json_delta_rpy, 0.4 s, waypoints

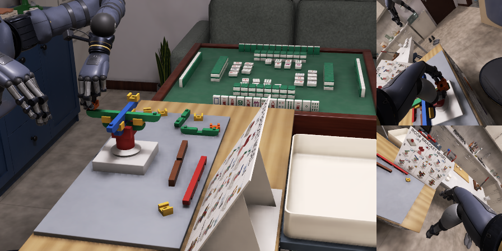R 424 -334 329, 0 0 -100, 100 0 0, 96, tips 15 -12 123, 21 106 124, 4 106 125, -13 107 122, -28 104 102. L 371 75 188, 0 -5 -100, -9 99 -5, 28, tips 14 -23 124, 24 -65 125, 6 -67 125, -10 -42 56, -22 -42 51. Camera 1033 -1199 743, -26 87 -41, 96 28 -2

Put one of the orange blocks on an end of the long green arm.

{"right": {"position": {"x": 0.1, "y": -0.1, "z": -0.1}}, "left": {"position": {"x": 1.1, "y": -0.7, "z": -6.9}, "rotation": {"roll": 0.0, "pitch": 0.1, "yaw": 1.1}, "grip": 0.13, "thumb": {"thumb_x": 1.2, "thumb_y": -12.1, "thumb_z": -2.3}, "index": {"index_x": -0.9, "index_y": 6.6, "index_z": -1.8}, "middle": {"middle_x": -0.2, "middle_y": 4.3, "middle_z": -1.3}, "ring": {"ring_x": -0.5, "ring_y": 0.5, "ring_z": 0.5}, "little": {"little_x": 0.6, "little_y": 0.8, "little_z": 0.7}}}
